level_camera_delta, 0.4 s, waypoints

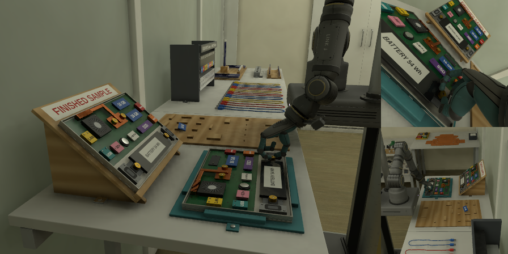R 217 339 792, 0 100 0, -97 0 24, 1, tips 7 29 91, 23 46 91, 6 38 58. Base. Camera 1124, 0 30 95, 100 1 0

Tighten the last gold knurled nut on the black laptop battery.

R499501499500500500499t509507496i496495496m500500499 B500500500
